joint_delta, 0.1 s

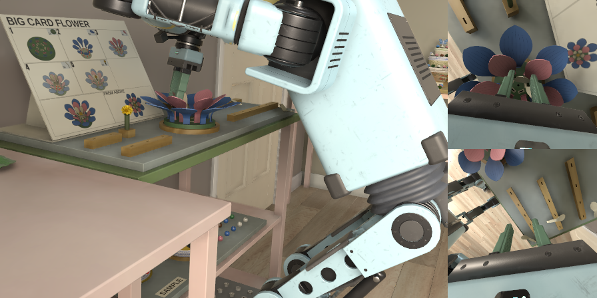R joints 142 46 -77 120 117 -106 7, 389 -192 1061, 0 0 -100, 95 -31 0, 40. L joints 134 22 -97 115 -87 94 147, 431 81 903, 12 18 -98, 81 -58 -1, 33. Torso joints 342. Base. Camera -244 1119 1085, 44 -86 -25, -88 -47 5

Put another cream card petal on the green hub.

R513522478516500516463497 L500499500500501501500515
